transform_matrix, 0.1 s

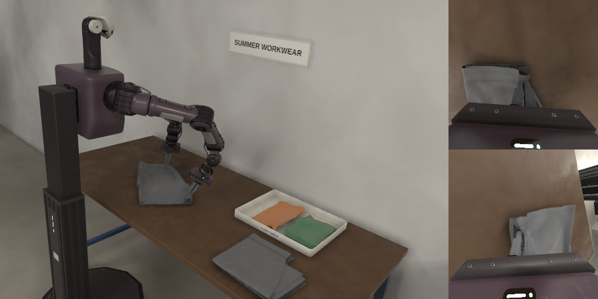R 403 -264 854, -41 32 -85, -67 53 52, 4. L 566 106 849, -5 18 -98, 75 -65 -16, 3. Base. Camera -786 -1482 1757, 71 61 -36, 67 -74 8
right matrix: -0.620 -0.670 -0.409 0.403 -0.785 0.529 0.323 -0.264 0.000 0.521 -0.853 0.854; gripper: 0.004
left matrix: 0.663 0.747 -0.048 0.566 0.742 -0.646 0.182 0.106 0.105 -0.156 -0.982 0.849; gripper: 0.003
base: 0.000 0.000 0.000

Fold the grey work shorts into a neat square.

right matrix: -0.620 -0.668 -0.411 0.408 -0.785 0.529 0.324 -0.269 0.001 0.523 -0.852 0.839; gripper: 0.000
left matrix: 0.660 0.749 -0.056 0.571 0.744 -0.642 0.183 0.101 0.101 -0.163 -0.981 0.841; gripper: 0.000
